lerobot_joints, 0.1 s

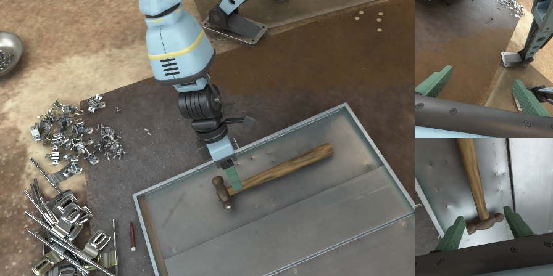R joints 23 63 -37 63 -38 3 -121, 276 -640 110, 35 -11 -93, 66 -67 32, 71. L joints 46 13 -29 95 60 -91 102, 348 33 241, -43 -64 -64, -90 37 23, 110. Torso joints 16. Camera 622 -1174 1103, -36 48 -80, 87 48 -10
{"right_j1.pos": 23.1, "right_j2.pos": 63.0, "right_j3.pos": -37.3, "right_j4.pos": 62.8, "right_j5.pos": -38.2, "right_j6.pos": 3.2, "right_j7.pos": -120.7, "right_grip.pos": 65, "left_j1.pos": 45.8, "left_j2.pos": 13.1, "left_j3.pos": -29.5, "left_j4.pos": 95.1, "left_j5.pos": 60.5, "left_j6.pos": -91.1, "left_j7.pos": 102.4, "left_grip.pos": 100, "t1.pos": 16.0}

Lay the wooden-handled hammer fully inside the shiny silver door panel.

{"right_j1.pos": 11.4, "right_j2.pos": 70.8, "right_j3.pos": -31.1, "right_j4.pos": 74.7, "right_j5.pos": -36.0, "right_j6.pos": -1.0, "right_j7.pos": -117.4, "right_grip.pos": 73, "left_j1.pos": 45.8, "left_j2.pos": 13.1, "left_j3.pos": -29.5, "left_j4.pos": 95.1, "left_j5.pos": 60.4, "left_j6.pos": -91.1, "left_j7.pos": 102.4, "left_grip.pos": 100, "t1.pos": 16.0}
